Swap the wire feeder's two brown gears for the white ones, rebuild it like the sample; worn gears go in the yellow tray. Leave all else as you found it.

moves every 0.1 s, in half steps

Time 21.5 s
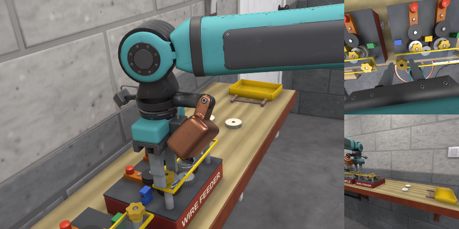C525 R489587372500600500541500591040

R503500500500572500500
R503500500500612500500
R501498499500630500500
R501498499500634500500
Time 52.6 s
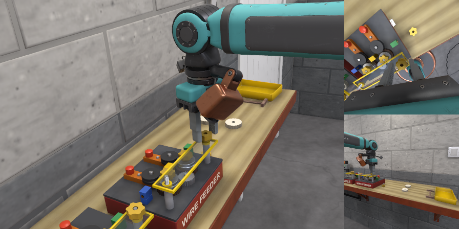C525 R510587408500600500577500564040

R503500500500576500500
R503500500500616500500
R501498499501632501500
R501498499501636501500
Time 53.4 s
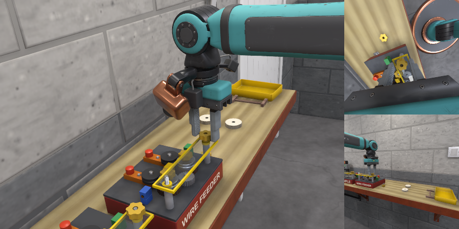C525 R510587408500600500571500430040

R503498500501636501500
R503498500501634501500
R503498497500634500500
R503498497500636500500
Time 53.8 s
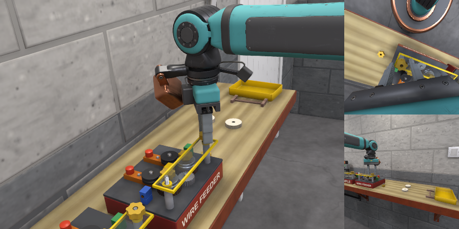C525 R510587408500600500498500400040

R501500499500636500500
R501498499500636500500
R501500499500636500500
R501498499500636500500
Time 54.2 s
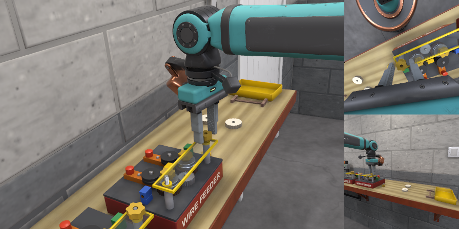C525 R510587408500600500426500433040

R503500500500636500500
R501498499500634500500
R501498499500634500500
R501498499500636500500
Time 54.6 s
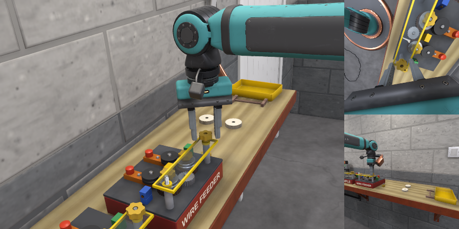C525 R510587408500600500400500508040

R503500500500636500500
R503500500500636500500
R501500499500636500500
R501498499500636500500
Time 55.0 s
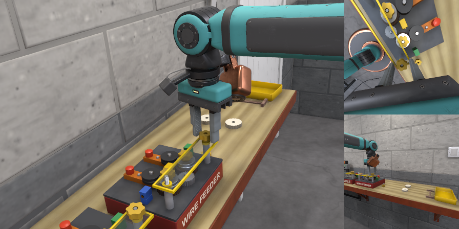C525 R510588408500600500438500578040

R501498499500636500500
R501498499500634500500
R501500499500634500500
R501500499500624500460
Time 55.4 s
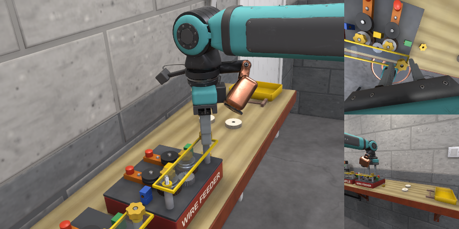C525 R510588408500600501514499599040

R503498500499586501500
R503498500499544501500
R501498499
R501498499500492500500
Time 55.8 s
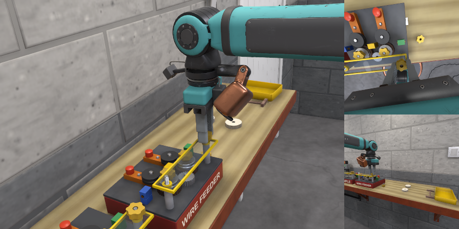C525 R510588408500600500541500591026

R501498499500450500500
R501496499500406500500
R501496499500376500500
R501496499500366500500
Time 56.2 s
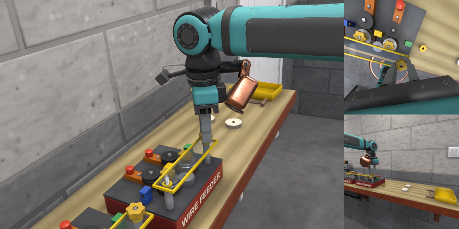C525 R510588408500600500489500599026

R501496499500364500500
R501496499500364500500
R501494499500364500500
R503494497501364499500
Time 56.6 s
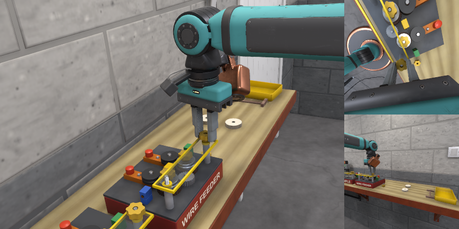C525 R510588408499600500420500560026

R503494497501364499500
R503494497501364499500
R503494497501366499500
R503494497501366499500
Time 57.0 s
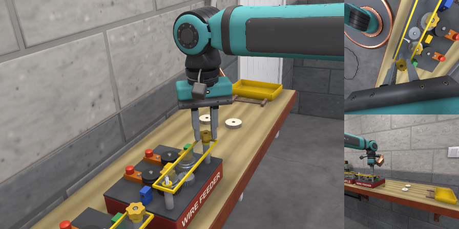C525 R510588408499600500401499483026

R503492497501364499500
R503492497501364499500
R503492497501364499500
R503492497503364500500
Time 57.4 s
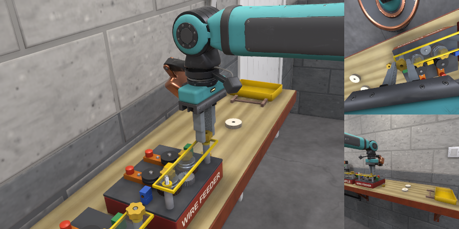C525 R510588408500600499445499416026

R503492497503364500500
R503492497503364500500
R503490497503364500500
R504490499503364500500
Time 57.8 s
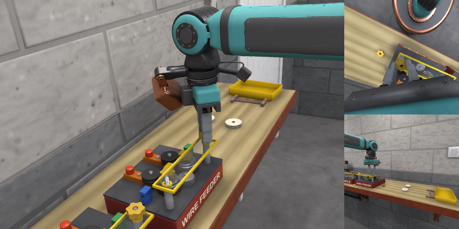C525 R510588408500600499523499403026

R504490499501376501500
R504490499501414501500
hold
hold
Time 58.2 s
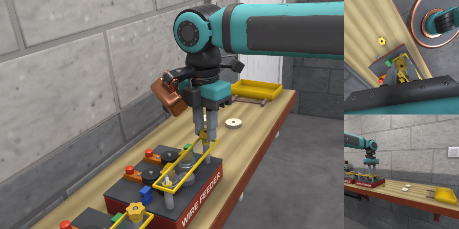C525 R510587408499600500566501425026

hold
R501496499
R501482499
R501464504500504500500
R493450525500516500500
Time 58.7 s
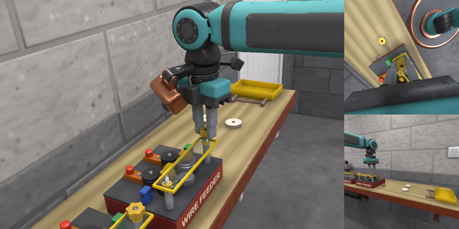C525 R510584408500600500566500424026

R482450552500530500500
R467476588500548500500
R456512611500562500500
R455556617501572499500
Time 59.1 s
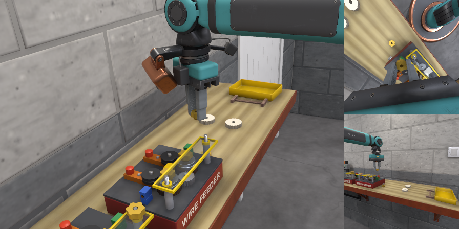C525 R505579421499600500545500411026

R462590603501576499500
R473618577501574499500
R482634552501570501500
R490630528501556501500
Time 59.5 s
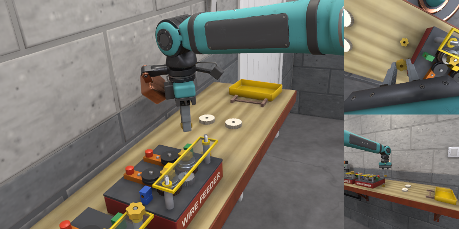C525 R499597436500600499503499400026

R495614513501540501500
R500582503501522501500
R501554499
R501526499
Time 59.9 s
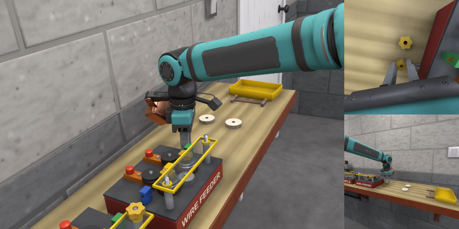C525 R499614438500600500484500401026

hold
hold
R501500499501500499514
hold
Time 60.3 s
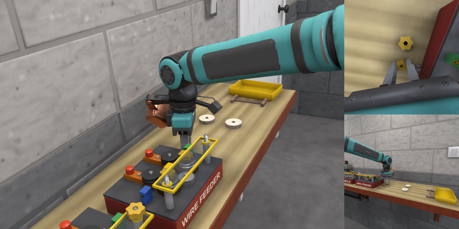C525 R499615438500600500484500401026

hold
hold
hold
hold
R501480499500502500500
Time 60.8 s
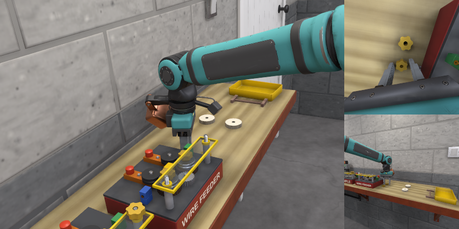C525 R499616438500600500484500401040

R500458497500508500500
R502424493499528501500
R501398483499552501500
R503382465500578500500
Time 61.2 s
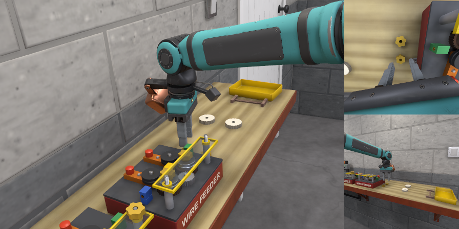C525 R499603437500600500465500406040

R502378443500596500521
R503394418500608500500
R504412401500612500500
R503440388500612500500
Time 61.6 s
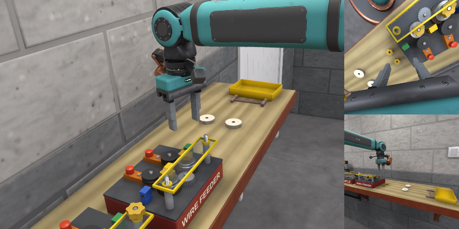C525 R499585423500600500416500445061

R503458385500610500500
R502474381499608501500
R504488377499604501500
R502506381499600501500
